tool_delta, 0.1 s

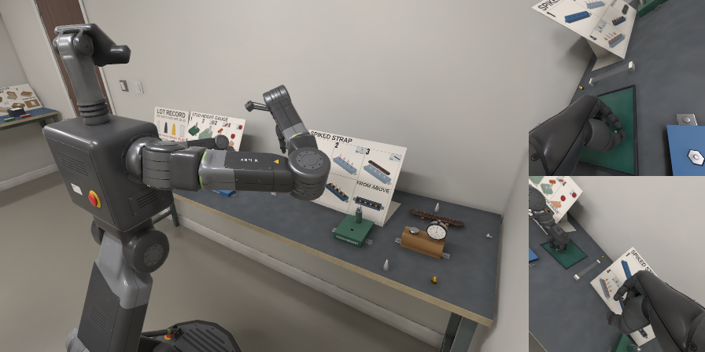R 49 398 992, 0 100 0, 36 0 93, 12, tips 15 28 124, 15 66 125, 7 43 74, -10 41 66, -22 39 60. L -138 679 1291, 0 100 0, -100 0 8, 0, tips 15 -37 124, 16 -57 126, 6 -44 74, -10 -40 66, -21 -39 59. Base. Camera 699, -3 45 89, 100 7 0

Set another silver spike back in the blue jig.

R500500500500500500501t500500500i500499500m500500499r500500499l500500500 L499500499t500500501i500499500m500500499r500500500l500500500 B500500500
